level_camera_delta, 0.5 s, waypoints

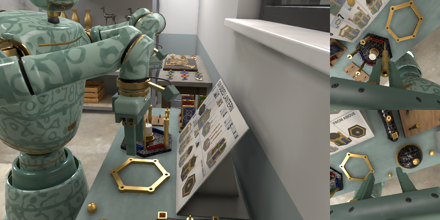R -59 294 515, 1 100 0, -18 0 -98, 52. L -64 268 825, -1 100 1, -87 0 -50, 17. Base. Camera 516, 1 38 93, 100 -3 0

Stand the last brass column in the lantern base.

R500500501 L504585498499500500494 B500500500
